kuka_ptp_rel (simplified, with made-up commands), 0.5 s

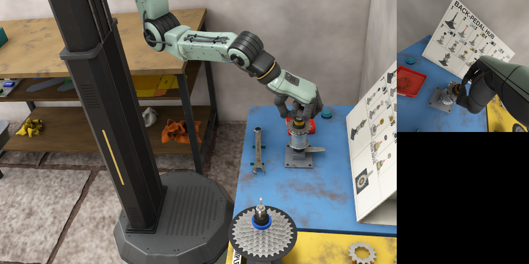R joints 39 6 96 20 -68 -31, 545 -264 966, 4 0 -100, 99 -16 4, 3, tips 21 39 128, 24 70 131, 8 54 76, -13 52 68. Torso joints 839. Base. Camera 490 -1179 1679, -20 76 -62, 98 14 -14

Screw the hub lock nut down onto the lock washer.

PTP_REL {A1 -9.04, A2 -3.01, A3 3.59, A4 -26.60, A5 3.08, A6 41.74}
GRIP(0.0)
SET_thumb({thumb_x -0.2, thumb_y -5.3, thumb_z 3.7})
SET_index({index_x -0.8, index_y 4.3, index_z 4.2})
SET_middle({middle_x 0.0, middle_y 1.5, middle_z -2.2})
SET_ring({ring_x -1.0, ring_y -0.4, ring_z -1.0})
